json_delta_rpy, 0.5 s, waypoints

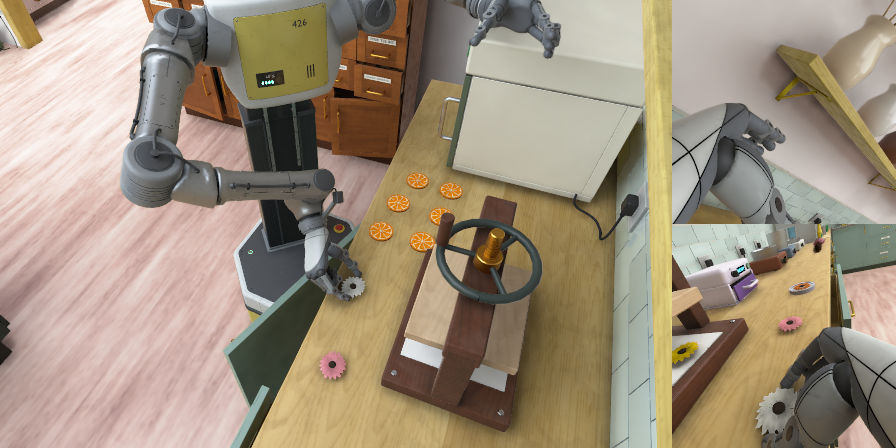R 619 -6 916, 49 55 -67, 73 -69 -3, 35, tips 12 12 134, 16 80 135, 7 47 80, -11 44 71. L 531 318 1397, 80 -59 -9, -59 -80 -11, 104, tips 9 10 133, 25 -112 135, 6 -113 135, -11 -113 131. Camera 1166 -206 1801, -62 19 -76, 32 95 -2

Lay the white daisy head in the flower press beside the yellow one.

{"right": {"position": {"x": 0.7, "y": 1.9, "z": -2.0}, "rotation": {"roll": -0.1, "pitch": -1.0, "yaw": -0.2}, "grip": 0.17, "thumb": {"thumb_x": 0.2, "thumb_y": 7.7, "thumb_z": 0.0}, "index": {"index_x": 0.0, "index_y": -8.1, "index_z": -0.8}, "middle": {"middle_x": 0.0, "middle_y": 0.0, "middle_z": -3.0}, "ring": {"ring_x": 0.0, "ring_y": 0.0, "ring_z": -2.0}}, "left": {"position": {"x": 0.4, "y": -0.4, "z": 0.0}, "rotation": {"roll": 0.1, "pitch": 0.0, "yaw": 0.0}}}
